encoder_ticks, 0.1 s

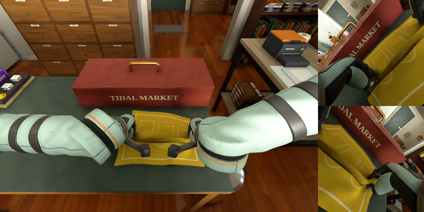R joints 128 56 -109 136 -151 89 -84, 478 -99 11, 1 0 -100, 100 -10 1, 0, tips 11 38 102, 19 45 103, 3 48 104. L joints 85 54 -61 134 85 -121 130, 489 86 12, 2 -1 -100, -100 4 -2, 0, tips 13 -36 103, 18 -44 105, 4 -44 104. Torso joints 94. Base. Head 0 28. Camera 265 0 402, 67 0 -75, 0 -100 0
3508,2688,803,3595,327,3056,1090,0,11,38,102,19,45,103,3,48,104,3010,2658,1349,3570,3015,676,3531,0,13,-36,103,18,-44,105,4,-44,104,94,0,0,2048,2049,2366

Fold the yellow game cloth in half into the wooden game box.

3506,2690,802,3596,326,3054,1090,0,17,62,88,16,30,95,4,40,100,3014,2659,1350,3570,3020,674,3532,0,17,-63,87,16,-26,95,4,-36,99,93,0,0,2048,2049,2366
